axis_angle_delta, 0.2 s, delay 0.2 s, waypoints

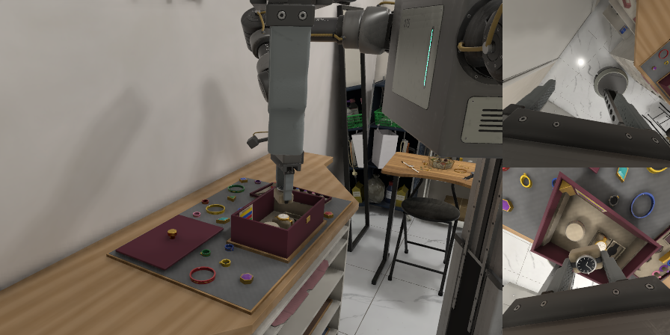R 355 -197 141, 0 0 -100, 28 -96 0, 53. L 396 512 491, 0 0 -100, 0 -100 0, 110. Base. Camera 408 815 552, 3 -95 -32, -100 -4 2

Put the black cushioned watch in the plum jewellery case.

right position: -1.6 -4.8 -1.1; rotation: -0.02 0.01 1.00 26.0; gripper: 4.3
left position: 0.0 0.0 0.2; rotation: 0.87 -0.39 0.29 0.1
base: 0.0 0.0 0.0
